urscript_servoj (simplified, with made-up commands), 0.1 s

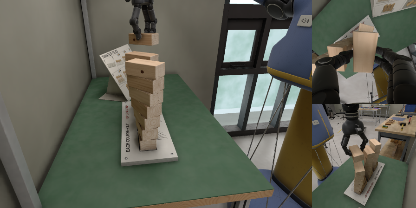R joints 136 44 -130 107 -76 29 -76, 725 -339 393, -1 1 -100, -75 -67 0, 55, tips 0 -39 177, 15 38 178, -15 39 178. Torso joints 645. Base. Camera 961 539 486, -29 -86 -43, -95 32 0
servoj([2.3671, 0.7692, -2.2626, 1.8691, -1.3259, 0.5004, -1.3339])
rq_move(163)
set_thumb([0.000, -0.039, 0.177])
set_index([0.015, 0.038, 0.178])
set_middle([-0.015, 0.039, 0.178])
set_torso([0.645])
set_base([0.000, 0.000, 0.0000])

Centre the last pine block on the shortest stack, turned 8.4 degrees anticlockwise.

servoj([2.3557, 0.7626, -2.2723, 1.8310, -1.3293, 0.4893, -1.3522])
rq_move(188)
set_thumb([0.000, -0.024, 0.174])
set_index([0.015, 0.027, 0.176])
set_middle([-0.015, 0.027, 0.176])
set_base([0.000, 0.000, 0.0001])
